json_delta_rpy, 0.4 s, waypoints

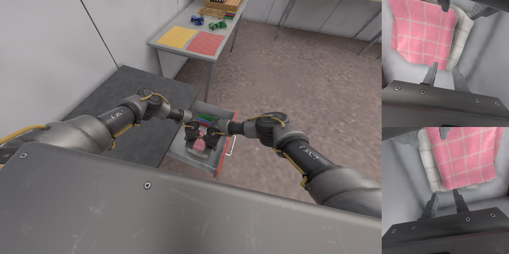R 420 -37 703, 2 0 -100, 98 -18 2, 37. L 440 75 702, 2 -1 -100, -98 18 -2, 37. Base. Head 12 60. Camera 115 14 1523, 49 10 -87, 21 -98 0

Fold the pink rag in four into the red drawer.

{"right": {"position": {"x": -1.2, "y": 0.5, "z": 52.2}, "rotation": {"roll": -0.1, "pitch": 0.6, "yaw": 0.0}}, "left": {"position": {"x": -0.7, "y": -0.3, "z": 53.2}, "rotation": {"roll": 0.2, "pitch": 0.7, "yaw": 0.0}}}
